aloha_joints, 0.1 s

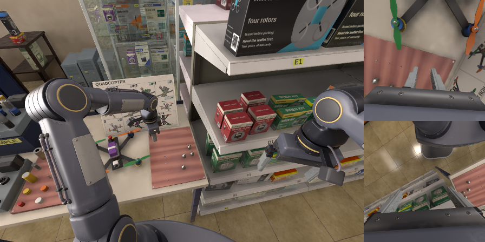R joints -18 -7 3 108 -18 87 23, 307 -204 305, 0 0 -100, 0 100 0, 110. L joints 13 35 12 93 -33 56 -38, 501 268 81, 0 0 -100, 81 58 0, 31. Torso joints 541. Base. Camera 51 19 700, 68 16 -72, 23 -97 0
[0.227, 0.616, 0.201, 1.618, -0.580, 0.974, -0.669, 0.28, -0.317, -0.125, 0.053, 1.888, -0.320, 1.514, 0.410, 1.00, 0.541, 0.000, 0.000, 0.000]

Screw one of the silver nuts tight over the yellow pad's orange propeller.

[0.098, 0.636, 0.200, 1.686, -0.597, 0.943, -0.511, 0.28, -0.317, -0.126, 0.053, 1.888, -0.319, 1.513, 0.410, 1.00, 0.541, 0.000, 0.000, 0.000]
